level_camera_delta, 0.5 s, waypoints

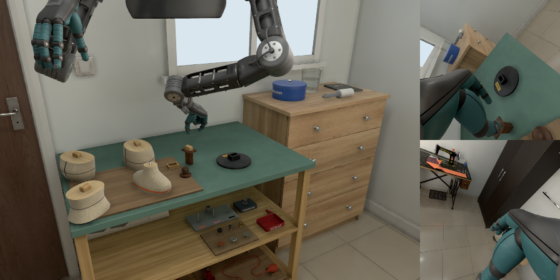R -306 95 705, 7 100 -1, -17 0 -99, 96, tips 15 -12 123, 21 106 124, 4 106 125, -13 107 122. L -64 435 1171, -20 94 28, -84 -1 -55, 22, tips 15 -21 124, 15 -73 125, 6 -43 75, -10 -40 66. Base. Camera 649, 0 38 93, 100 1 0

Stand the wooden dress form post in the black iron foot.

R500501500 L469591624512477508501t500500500i500500500m500500500r500500500 B500500500
